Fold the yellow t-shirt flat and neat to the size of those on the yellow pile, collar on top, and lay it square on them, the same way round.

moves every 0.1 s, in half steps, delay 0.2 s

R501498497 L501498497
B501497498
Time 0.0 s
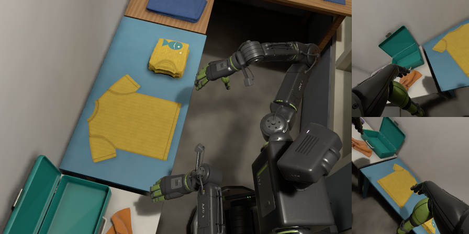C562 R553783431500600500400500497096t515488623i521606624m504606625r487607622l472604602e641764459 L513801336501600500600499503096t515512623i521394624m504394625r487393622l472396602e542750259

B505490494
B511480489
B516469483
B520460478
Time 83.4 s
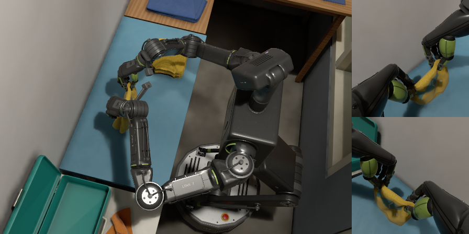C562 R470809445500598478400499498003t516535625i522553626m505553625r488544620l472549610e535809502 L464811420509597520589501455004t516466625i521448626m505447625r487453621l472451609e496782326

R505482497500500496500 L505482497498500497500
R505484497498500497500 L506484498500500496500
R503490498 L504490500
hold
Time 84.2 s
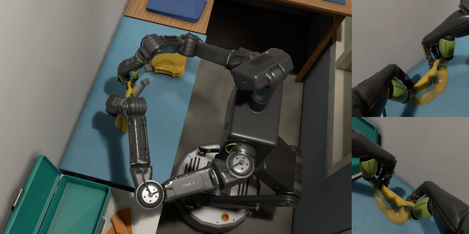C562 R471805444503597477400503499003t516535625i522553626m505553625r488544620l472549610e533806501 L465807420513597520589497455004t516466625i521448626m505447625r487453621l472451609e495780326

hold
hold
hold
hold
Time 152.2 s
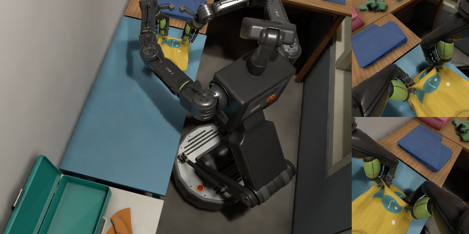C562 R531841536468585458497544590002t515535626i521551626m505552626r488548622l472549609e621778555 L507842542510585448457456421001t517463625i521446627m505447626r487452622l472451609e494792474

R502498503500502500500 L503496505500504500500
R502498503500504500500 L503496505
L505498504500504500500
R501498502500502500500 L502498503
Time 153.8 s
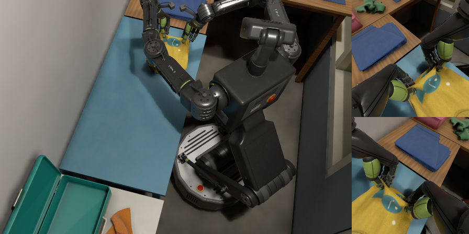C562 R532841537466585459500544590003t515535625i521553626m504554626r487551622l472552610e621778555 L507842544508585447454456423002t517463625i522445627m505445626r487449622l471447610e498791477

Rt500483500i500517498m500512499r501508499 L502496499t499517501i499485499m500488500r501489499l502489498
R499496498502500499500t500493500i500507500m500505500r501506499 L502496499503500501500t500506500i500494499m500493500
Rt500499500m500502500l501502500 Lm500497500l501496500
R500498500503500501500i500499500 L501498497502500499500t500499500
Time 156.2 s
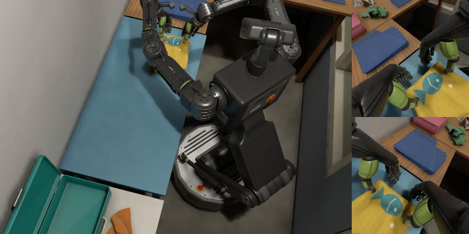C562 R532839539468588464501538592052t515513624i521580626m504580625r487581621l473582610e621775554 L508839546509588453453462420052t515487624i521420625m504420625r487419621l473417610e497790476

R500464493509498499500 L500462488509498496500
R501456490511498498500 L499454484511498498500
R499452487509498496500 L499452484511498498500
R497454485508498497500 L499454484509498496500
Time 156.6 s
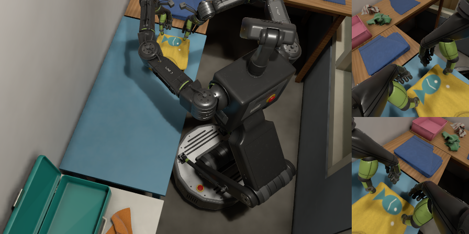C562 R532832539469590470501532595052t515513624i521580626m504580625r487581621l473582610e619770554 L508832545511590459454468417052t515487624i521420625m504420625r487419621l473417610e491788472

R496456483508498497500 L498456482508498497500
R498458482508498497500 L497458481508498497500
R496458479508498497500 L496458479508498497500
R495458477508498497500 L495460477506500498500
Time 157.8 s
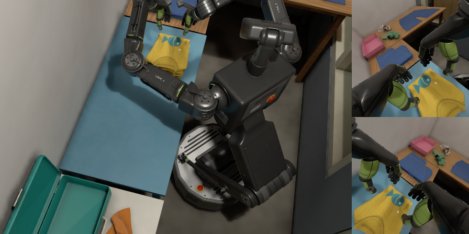C562 R530810528474595483500518598052t515513624i521580626m504580625r487581621l473582610e610755547 L505810533516595473455483413052t515487624i521420625m504420625r487419621l473417610e477783456

R501488490 L501488490
hold
hold
L503498501
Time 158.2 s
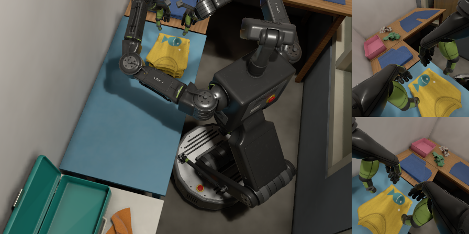C562 R529807525474595484499517599052t515513624i521580626m504580625r487581621l473582610e609753546 L505807531516595474455484412052t515487624i521420625m504420625r487419621l473417610e475782453

hold
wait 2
L504498500
hold
hold
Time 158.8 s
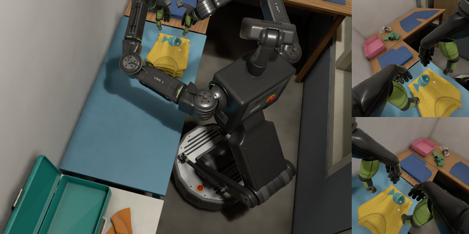C562 R529807525474595484499517599052t515513624i521580626m504580625r487581621l473582610e609753546 L505807531516595474455483412052t515487624i521420625m504420625r487419621l473417610e475782453

hold
hold
hold
hold
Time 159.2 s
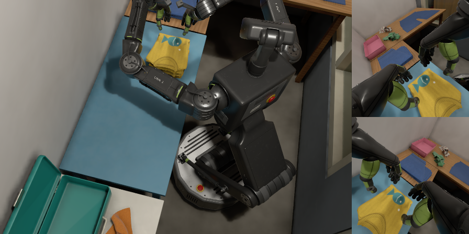C562 R529807525474595484499517599052t515513624i521580626m504580625r487581621l473582610e609753546 L505807531516595474455483412052t515487624i521420625m504420625r487419621l473417610e475782454

hold
hold
hold
hold
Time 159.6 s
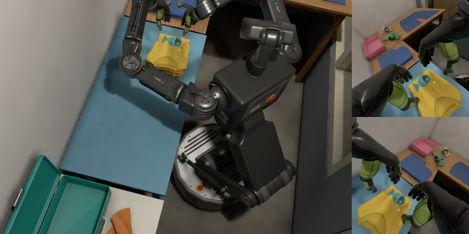C562 R529807525474595484499517599052t515513624i521580626m504580625r487581621l473582610e609753546 L505807531516595474455483412052t515487624i521420625m504420625r487419621l473417610e475782454

hold
hold
hold
hold
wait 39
done
